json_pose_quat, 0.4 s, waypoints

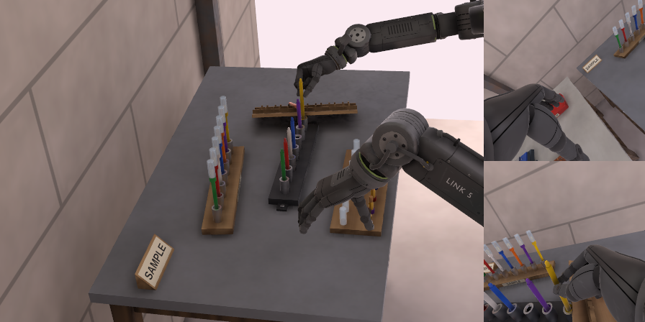R 552 -310 922, 17 84 -52, 98 -19 1, 0, tips 13 31 105, 13 46 106, 6 37 57, -8 35 51, -18 34 46. L 363 436 1117, 0 0 -100, -100 0 0, 81, tips 13 10 103, 18 -89 104, 3 -90 105, -11 -90 102, -24 -88 86. Base. Camera 217 1435 1929, 23 -80 -56, -97 -22 -9
{"right": {"position": [0.552, -0.310, 0.922], "rotation": [0.308, -0.671, -0.557, -0.380], "gripper": 0.000, "thumb": [0.013, 0.031, 0.105], "index": [0.013, 0.046, 0.106], "middle": [0.006, 0.037, 0.057], "ring": [-0.008, 0.035, 0.051], "little": [-0.018, 0.034, 0.046]}, "left": {"position": [0.363, 0.436, 1.117], "rotation": [0.001, 0.707, -0.707, 0.000], "gripper": 0.081, "thumb": [0.013, 0.010, 0.103], "index": [0.018, -0.089, 0.104], "middle": [0.003, -0.090, 0.105], "ring": [-0.011, -0.090, 0.102], "little": [-0.024, -0.088, 0.086]}, "base": [0.000, 0.000, 0.000]}

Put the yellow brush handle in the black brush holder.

{"right": {"position": [0.551, -0.311, 0.896], "rotation": [0.309, -0.673, -0.556, -0.376], "thumb": [0.014, 0.039, 0.103], "index": [0.015, 0.043, 0.104], "middle": [0.005, 0.037, 0.057], "ring": [-0.008, 0.035, 0.050], "little": [-0.017, 0.034, 0.045]}}
